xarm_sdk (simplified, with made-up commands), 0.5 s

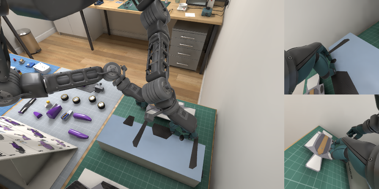R 298 -53 901, 21 -1 -98, 98 -7 21, 0, tips 33 78 94, 29 110 122, 6 40 64, -10 38 58. L 492 -156 932, 5 0 -100, -100 1 -5, 3, tips 18 -34 106, 18 -61 108, 6 -44 75, -10 -40 66. Base. Camera 468 -461 1470, -27 62 -74, 92 38 -2
right.set_servo_cartesian([297.6, -53.3, 900.5, 167.9, -0.3, 85.8])
right.set_gripper_position(0)
right.move_thumb(33.1, 77.9, 94.2)
right.move_index(29.1, 109.6, 121.7)
right.move_middle(5.6, 40.0, 63.8)
right.move_ring(-9.6, 37.8, 58.4)
left.set_servo_cartesian([492.0, -156.2, 931.7, -176.9, -0.1, -90.3])
left.set_gripper_position(30)
left.move_thumb(17.8, -33.7, 106.1)
left.move_index(18.0, -60.5, 107.9)
left.move_middle(6.2, -43.8, 74.5)
left.move_ring(-9.8, -40.3, 65.7)
base.move(0.0, 0.0, 0.0)

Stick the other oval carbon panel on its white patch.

right.set_servo_cartesian([297.3, -53.1, 900.5, 167.9, -0.4, 85.8])
right.move_thumb(33.2, 77.8, 94.2)
right.move_index(29.0, 109.7, 121.7)
right.move_middle(5.6, 40.0, 63.7)
right.move_ring(-9.6, 37.9, 58.3)
left.set_servo_cartesian([491.6, -156.2, 931.5, -177.0, -0.1, -90.3])
left.set_gripper_position(13)
left.move_thumb(17.8, -36.1, 105.7)
left.move_index(17.4, -61.4, 107.6)
left.move_middle(6.1, -43.9, 74.7)
left.move_ring(-9.8, -40.3, 65.8)
base.move(-0.1, 0.0, 0.0)
